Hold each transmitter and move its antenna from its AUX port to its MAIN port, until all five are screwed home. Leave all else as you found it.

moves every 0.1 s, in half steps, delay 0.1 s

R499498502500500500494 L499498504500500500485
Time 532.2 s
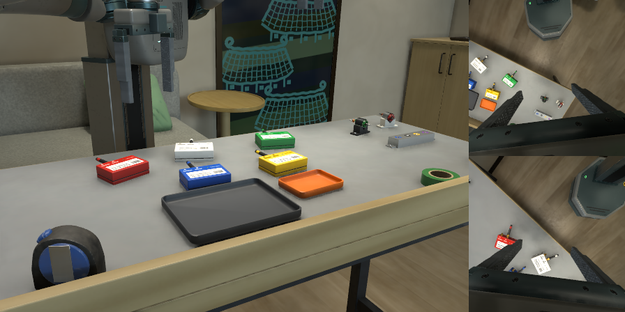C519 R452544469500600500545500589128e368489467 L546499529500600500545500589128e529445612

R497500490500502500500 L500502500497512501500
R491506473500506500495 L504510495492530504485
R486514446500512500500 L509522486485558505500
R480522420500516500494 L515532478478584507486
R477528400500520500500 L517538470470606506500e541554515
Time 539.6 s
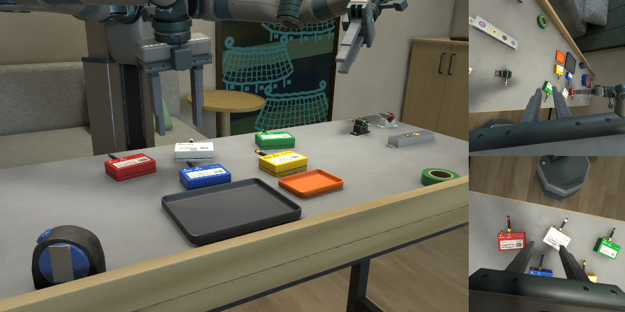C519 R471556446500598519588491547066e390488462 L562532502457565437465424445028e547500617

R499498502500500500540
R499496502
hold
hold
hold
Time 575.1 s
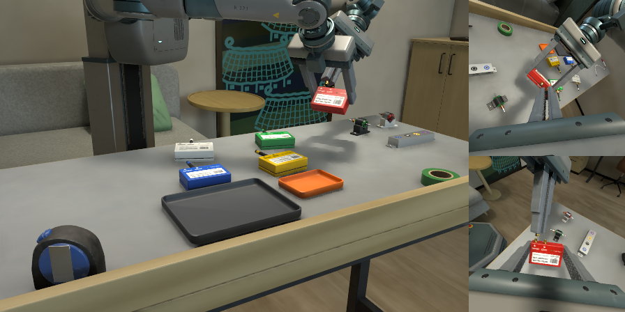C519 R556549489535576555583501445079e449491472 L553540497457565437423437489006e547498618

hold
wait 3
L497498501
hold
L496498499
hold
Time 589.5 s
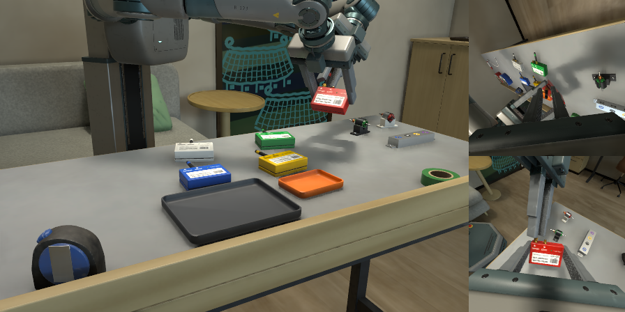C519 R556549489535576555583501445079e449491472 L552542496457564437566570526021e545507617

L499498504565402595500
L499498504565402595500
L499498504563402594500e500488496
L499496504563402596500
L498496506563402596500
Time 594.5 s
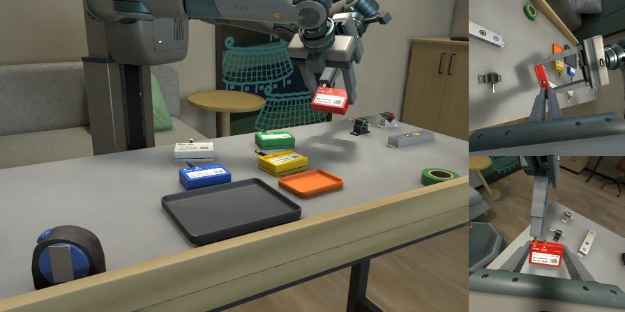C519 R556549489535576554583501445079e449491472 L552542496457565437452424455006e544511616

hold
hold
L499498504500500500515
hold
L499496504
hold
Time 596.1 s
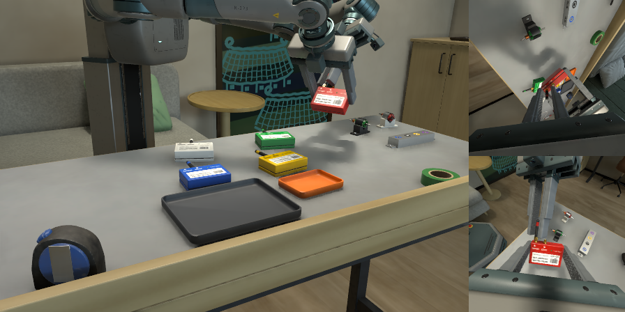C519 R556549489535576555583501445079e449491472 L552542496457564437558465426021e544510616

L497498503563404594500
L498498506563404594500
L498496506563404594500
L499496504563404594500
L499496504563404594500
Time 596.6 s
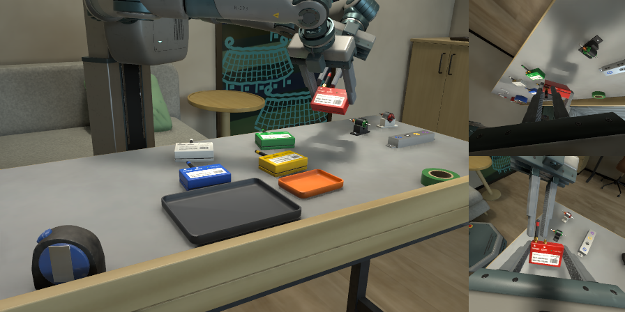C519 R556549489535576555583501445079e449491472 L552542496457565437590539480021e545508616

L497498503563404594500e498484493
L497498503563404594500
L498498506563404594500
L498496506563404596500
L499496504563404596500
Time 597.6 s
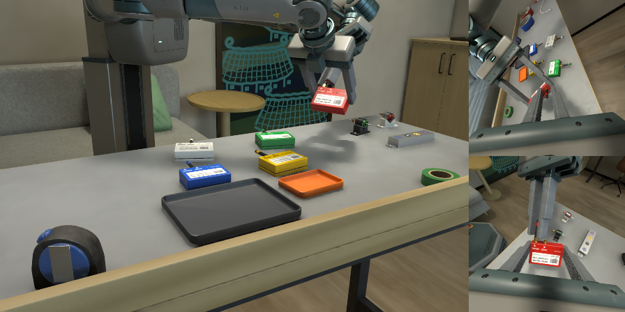C519 R556549489535576555583501445079e449491472 L552542496457565437449540576021e546504617

L497498503563402596500e498488493
L497496503563402596500
L499496504565402596500
L499496504562406591500
L499498504551424574500
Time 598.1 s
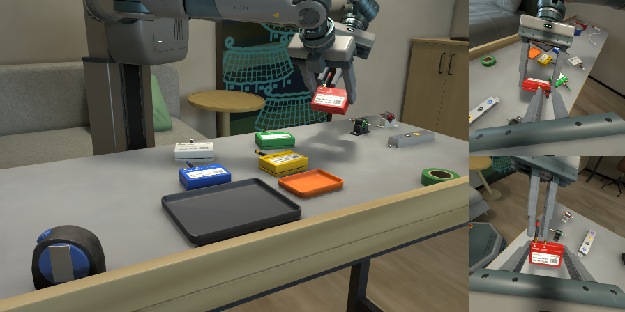C519 R556549489535576555583501445079e449491472 L552542496457564437410465526021e547501617

L496498505537444554478
L496498505520468531500
hold
L499498504504494506500
L499498504499502497500e493496489
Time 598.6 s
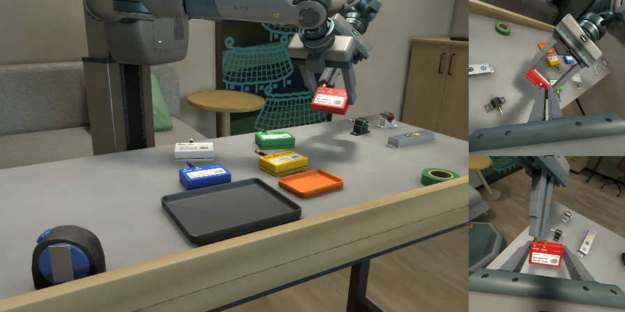C519 R556549489535576554583501445079e449491472 L552542496457564437422438490006e547500618

L499498504481528472500e495500492
L499498504460560440500
L499498504445582418500
L499498504438594409500
L499498504435598405500
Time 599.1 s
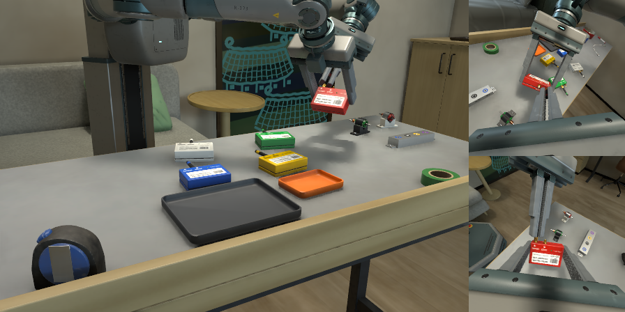C519 R556549489535576554583501445079e449491472 L552542496457565437410465525006e547500617

L499498504434600403500e490514486
L499498504434600403500
L499498504434600403500
L499498504434598403500
L499498504434598403500e495508492
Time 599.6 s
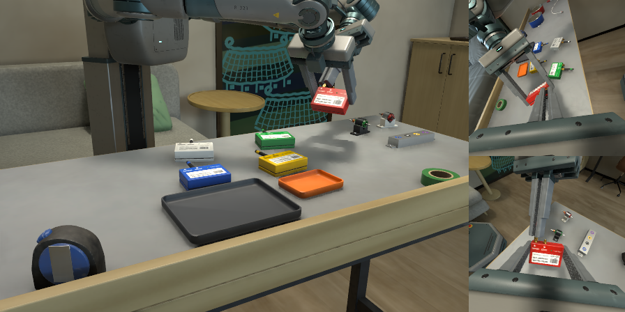C519 R556549489535576554583501445079e449491472 L552542496457565437450541576006e546503617

L499498504434598403500
L500498504435600404500
L499498504435600404500
L499498504435600404500
L499498504434598403500
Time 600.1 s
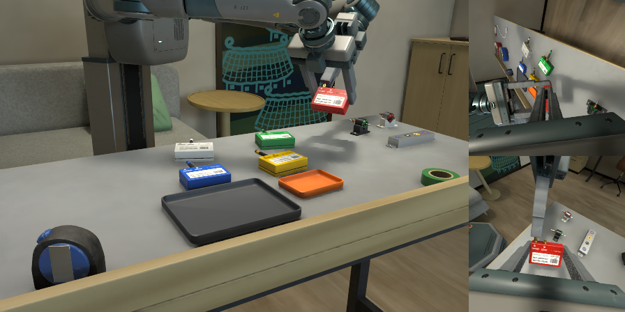C519 R556549489535576554583501444079e449491472 L552542496457565437539576551006e546505617

L498498506434598403500
L498498506435598404500e493506491
L499498504435598404500
L499498504435598404500
L499498504435598404500
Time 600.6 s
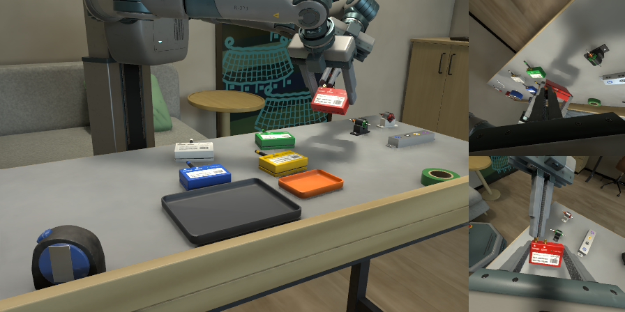C519 R556549489535576554583501444079e449491472 L552542496457564437590536476006e545508616

L499498504435598404500
L499498504435598404500e492500486
L499498504435598404500
L499498504435598404500
L499498504435598404500
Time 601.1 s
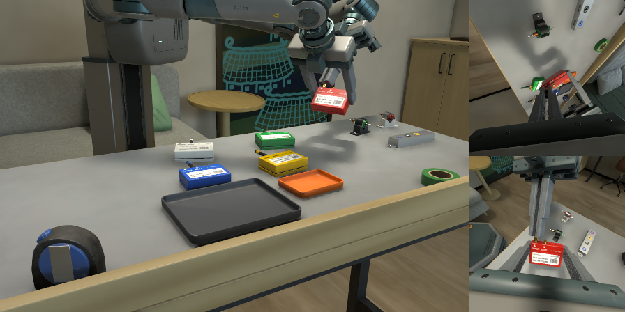C519 R556549489535576554583501444079e449491472 L552542496457564437553461424006e544509616

L499498504434598403500
L499496504434598403500e495500492
L498496506438594409500
L500496506455570432500
L499494508
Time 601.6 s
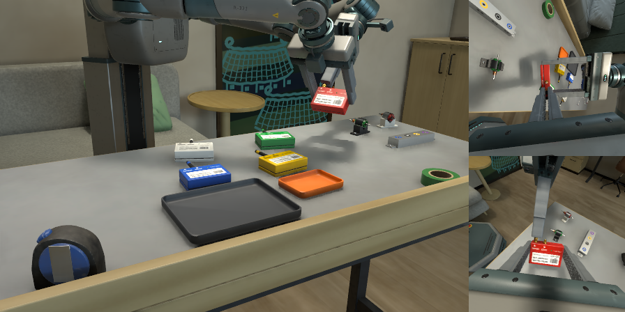C519 R556549489535576554583501445079e449491472 L552542496457564437466424445006e544510615

L500496506487518482500
L500496506
hold
hold
hold
L500496506501500498521
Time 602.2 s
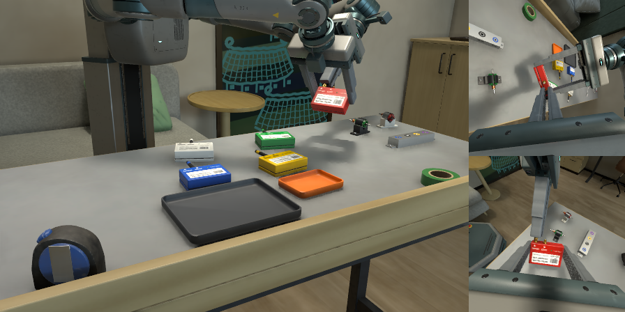C519 R556549489535576554583501445079e449491472 L552542496457564437451424456006e544511615

hold
hold
L496496505500500500500
L499494508
L511478523
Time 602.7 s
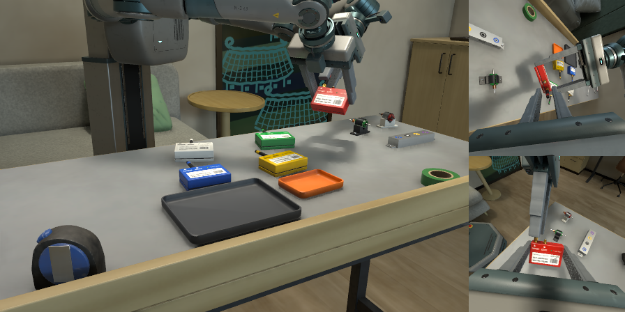C519 R556549489535576555583501445079e449491472 L553541497457565437451425456027e544510615

R495496502 L523460541
R482498496498496499500 L536446547503496503500
R464500487494488500500 L542446543505492508500
R436502472488478498500 L536460524510488512500
R411504458484470498500 L530476507512486515500
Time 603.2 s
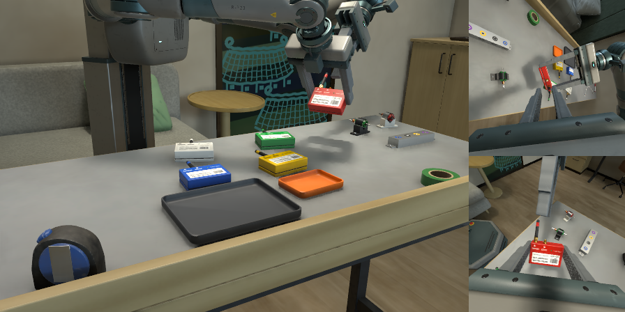C519 R553549488533577554585500448079e448491472 L558534503457565437454424454027e547508620

R389506448480462497500 L521486495510486512500
R374508443477458498500e438488477 L514492492508488512500
R365508439475454497500 L510494497
R364508437474454497500 L504496501503494503500
R362508436474452497500
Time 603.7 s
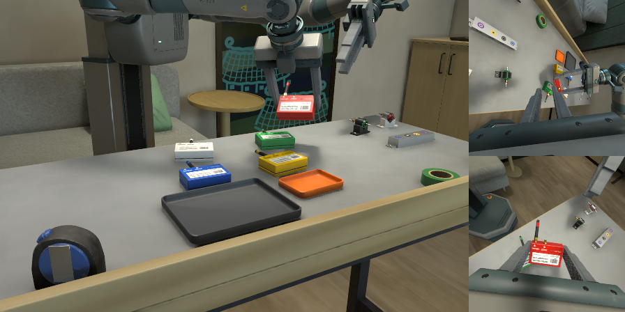C519 R531551477522584550596492472079e435490467 L563532502457565438464424446027e545502615

R362510434474452497500
R362508434473452498500
R363508432473452498500e419492487
R363508432473452498500e416488490
R363508432474452497500
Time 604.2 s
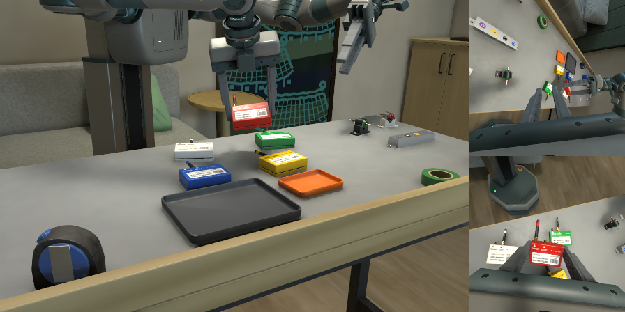C519 R504553463510592539599487506079e417488463 L563532502458566438464424445027e545502615

R365508433474454497500
R365508433474454497500 L498496506
R365506433474454497500
R366506431473454498500
R367506432473454498500
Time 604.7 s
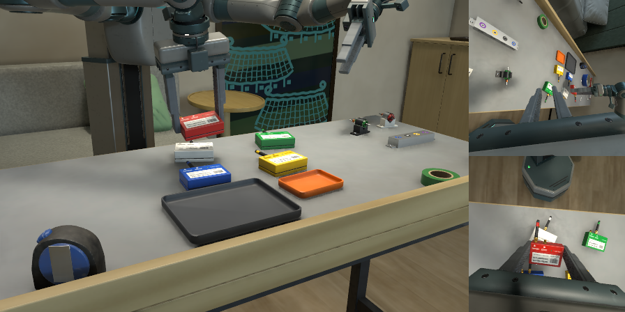C519 R477555450503597523591488539079e397488462 L563532502458566438464424445027e545502615

R367508432473454498500
R371510433475454497500
R377514435475456497500
R396532447479462499500
R419550459484470498500
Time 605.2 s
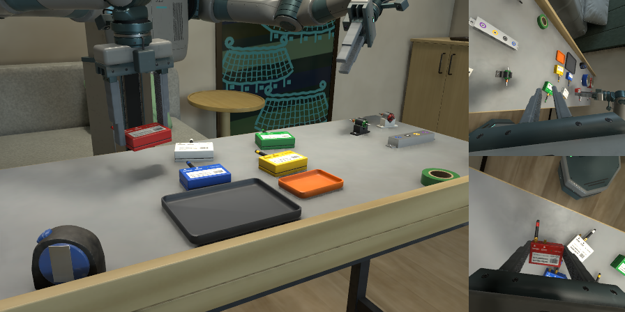C519 R452558436500600506574496567079e375491465 L563532502458566438464424445027e545502615

R447562476489482500500
R471564487494490500500
R487556495
R494544500
R497526501
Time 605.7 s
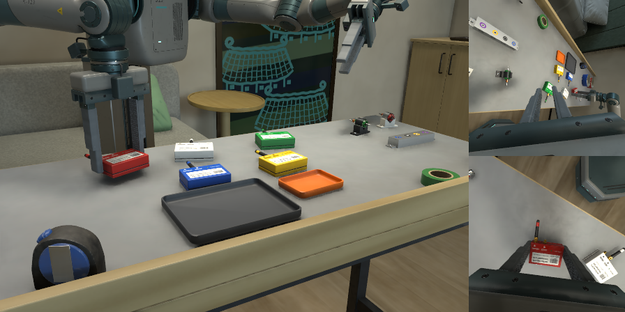C519 R444570432500600501567500575079e367494468 L563532502458566438464424445027e545502615

hold
hold
hold
R499500504500500500527
hold
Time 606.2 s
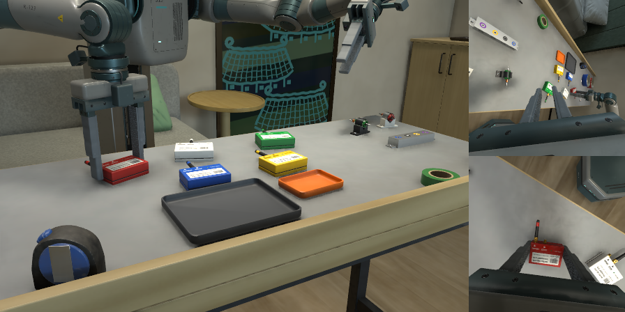C519 R443573431500600500567500575079e367494468 L563532502458566437464424445027e545502615

hold
hold
R499492502
R499468502
R501440503
R509410510500506500500
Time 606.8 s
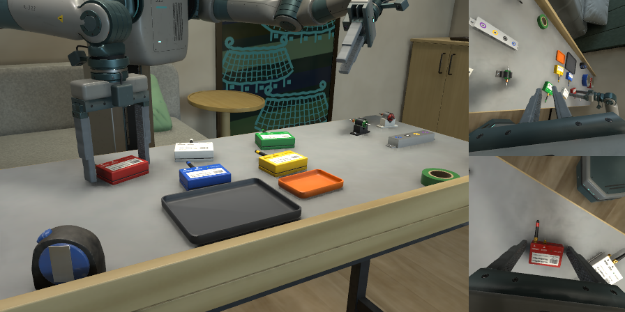C519 R443572432500600500567500575106e367494468 L563532502458566437464424445027e545502615

R522398521500516500500
R549416541500532500500e536482490
R575448562500548500500e554480486
R593480577500560500500e568478483
R599500584500566500500e578482480
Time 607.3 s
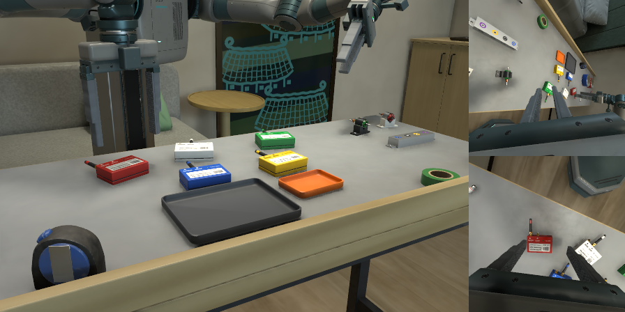C519 R450556436500600500576500565106e370491467 L563532502458566437464424445027e545501615

R596506580500564500500e577488482
R589508576500560500500
R578508567502552501500
R568508559503546499500
R555506548501536498500
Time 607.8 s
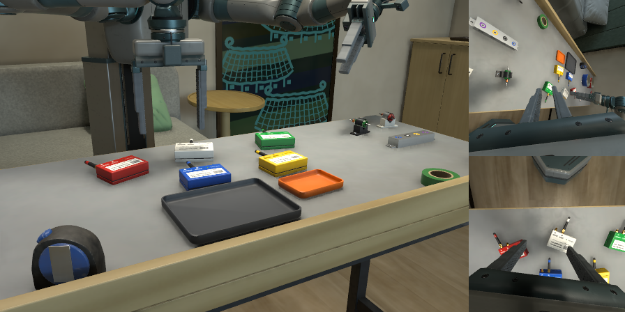C519 R468558451500600499596501528106e384489463 L563532502458566438464424445027e545502615

R543504539501528498500
R529500526500518500500
hold
hold
hold
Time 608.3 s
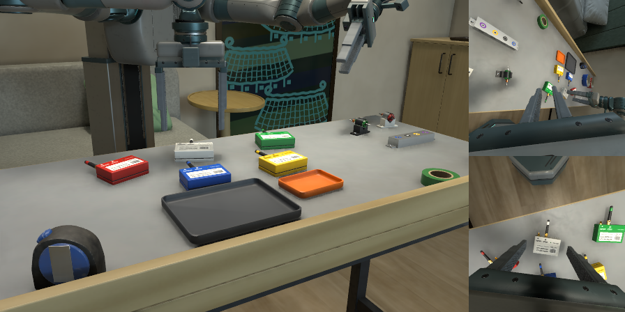C519 R477559458500600500600500509106e392488462 L563532502458566437464424445027e545502615

hold
hold
R499518504
R499540504
R499558504499500497500
R499562502
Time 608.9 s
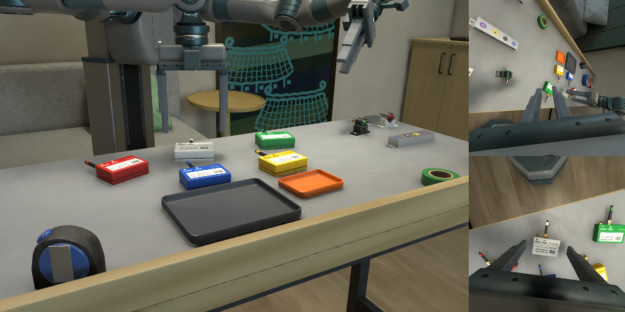C519 R477561458500600500600500509106e392489462 L563532502458566437464424445027e545502615

R499556502
R499544502
R499528502
hold
hold
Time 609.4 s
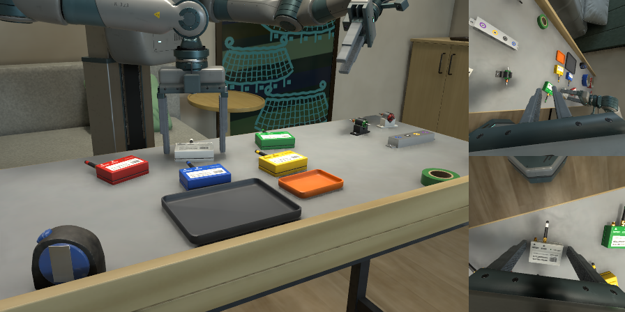C519 R477572458501600500600499509106e392492462 L563532502458566438464425445027e545502615

R499498502500500500460
R499498504500500500460
R499498504500500500474
hold
hold
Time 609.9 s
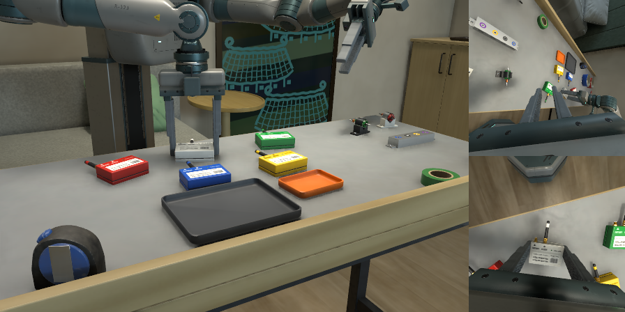C519 R477573458501600500600499509079e392493462 L563532502458566437464424445027e545502615

hold
R499476502e504486501
R503452503
R518422509504504500500
R537406520510510497500
R571416533518518496500
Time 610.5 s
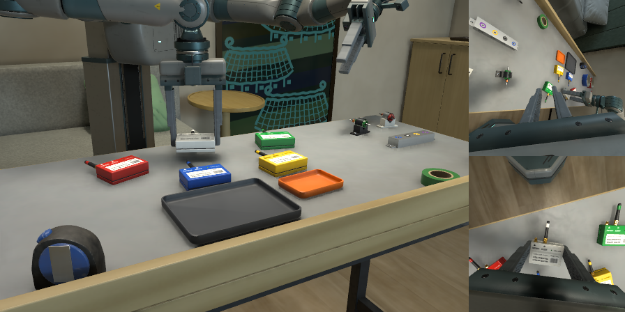C519 R478566458501600501600499508079e392490462 L563532502458566438464425445027e545502615

R602438546527524495500
R625458555533528493500
R636472559535532492500
R638476560536534490500e610498509
R637480561536534490500
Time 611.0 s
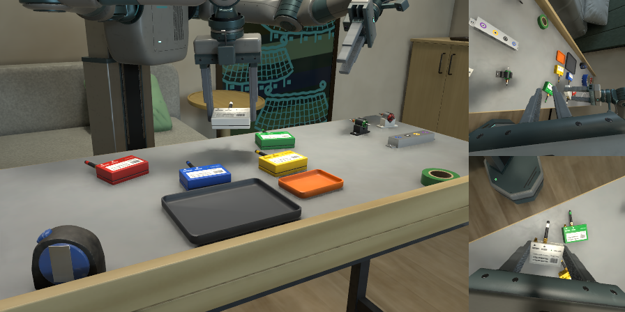C519 R499555467506598520599496490079e408487462 L563532502458566438464425445027e545502615

R640478560536534490500
R642478561536534490500
R642478559536534490500
R640480558534532489500
R631480555531532490500
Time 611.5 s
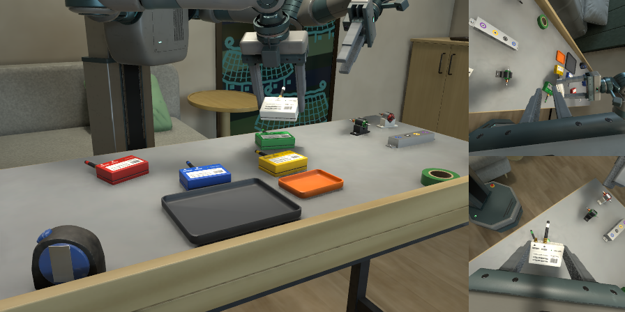C519 R530551479520588542593496464079e432490466 L563532502458566437464425445027e545502615

R622482551531530492500
R607482544526526493500e577520528
R592484538524522492500e567518527
R576486530519518494500
R559488524515514495500
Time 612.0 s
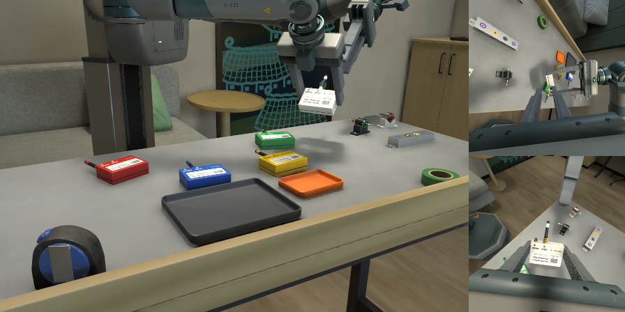C519 R550549487531579552586500449079e444493470 L563532502458566437464424445027e545502615

R537492516510510497500
hold
hold
R500496504
hold
hold
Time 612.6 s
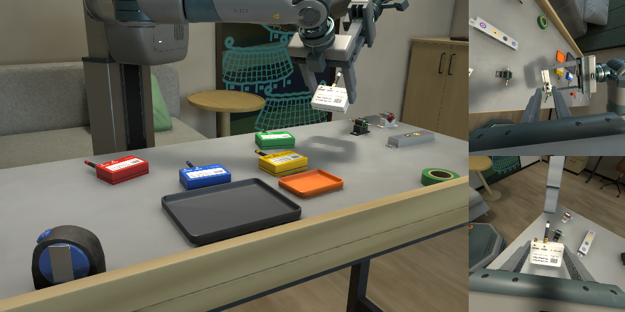C519 R556548489535576555583501445079e449495472 L563532502458566438464425445027e545502615

R499496504
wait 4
R497496503
hold
hold
hold
L489512490
L479524475499502502500
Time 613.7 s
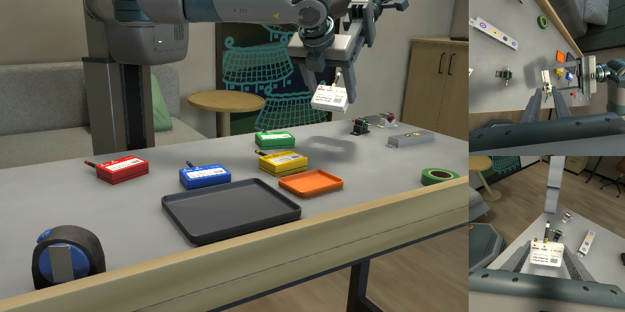C519 R556548489535576555583501445079e449494472 L563532502458566437464424445027e545502615

L471536464
L468540460
L472536466
L477528476
L483516487
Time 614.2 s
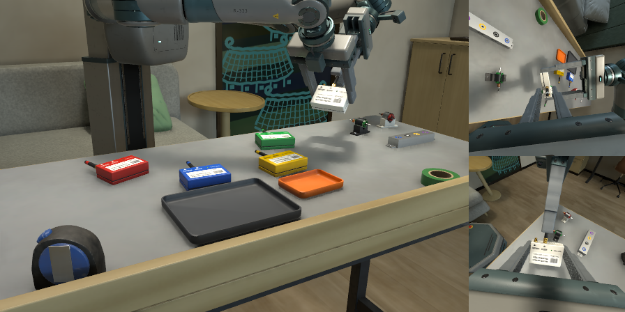C519 R556548489535576555583501445079e449494472 L558539494456565438465424445027e539502607

hold
hold
L494498504498500499472
hold
hold
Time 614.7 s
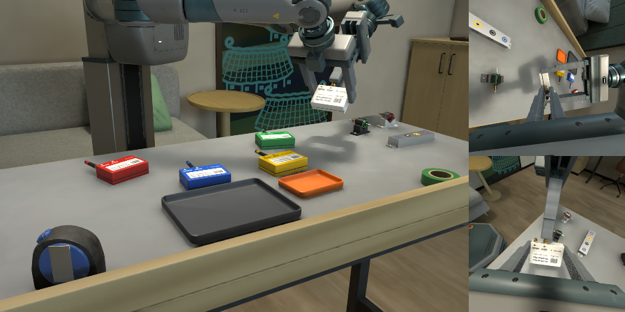C519 R556548489535576555583501445079e449494472 L557541493456565438464424446007e537503605

hold
hold
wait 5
L495498509519470528500
L495498509539442555500
L497498508554418578500
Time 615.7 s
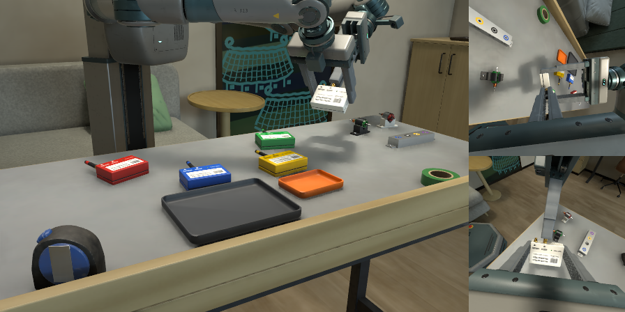C519 R556548489535576555584501445079e449494472 L557541493457565437473424440006e538503606

L497496508560410586500e495488490
L495496507562406591500e497486490
L495496507562406591500
L495496507562406591500
L497496508564406592500
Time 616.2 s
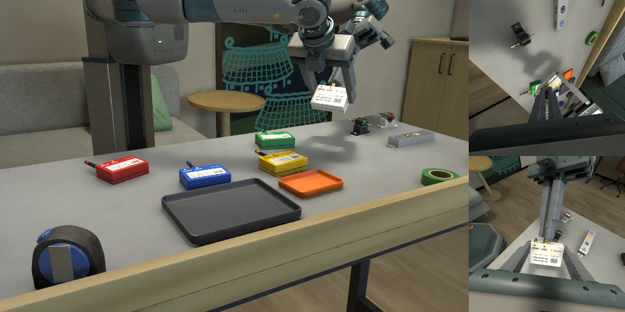C519 R556548489535576555583501445079e449494472 L557541493457565437554463425006e538503607

L495498507564406592500
L495498507564406592500
L495496507564406592500
L497496508564406592500
L497496508564404592500
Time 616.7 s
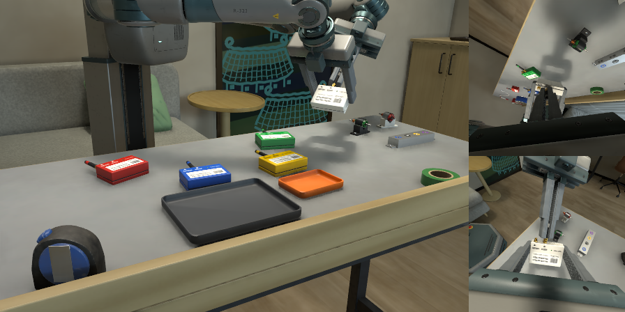C519 R556548489535576555583502444079e449494472 L557541493456565438590536475006e538503606

L495496507562404591500e500490494
L495498507562404591500e501490496
L497498508562406591500e496488494
L497498508562406591500
L498496506562406591500
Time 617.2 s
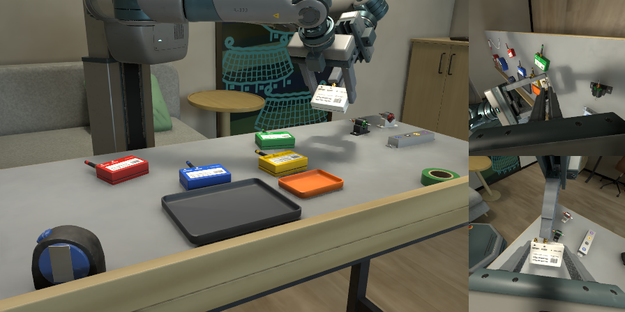C519 R556548489535576555583502444079e449494472 L557541493457565437544576548006e539502607

L498494506564404592500
L499494508564404592500
L499496508562404591500
L499496508562406591500
L499496508562406591500
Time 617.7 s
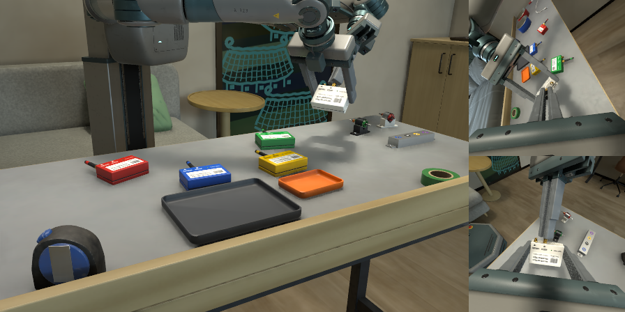C519 R556548489535576555583502444079e449494472 L557541493457565437458547578006e539501607

L499496508562406591500
L497496508564404592500
L497496508564404592500e495492496
L499496508564404592500e493490495
L499496508559410588500e494490493
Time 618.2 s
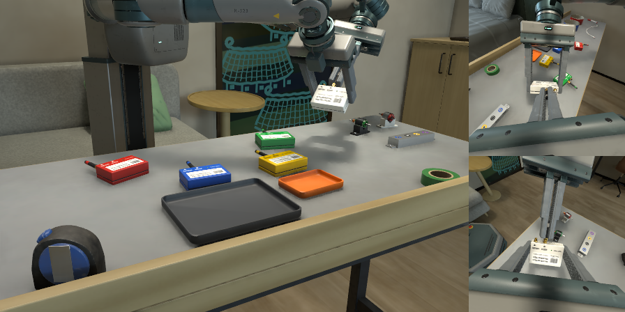C519 R556548489535576555583501445079e449495472 L557541493457565438410475536006e539501607

L497496508544434565500
hold
L497498508512482515500
hold
hold
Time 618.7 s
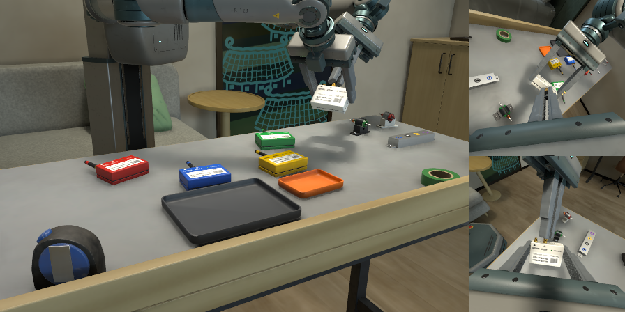C519 R556548489535576555583501445079e449494472 L557541493457565438419441495006e539499607

hold
hold
L497496508500502500515
hold
hold
hold
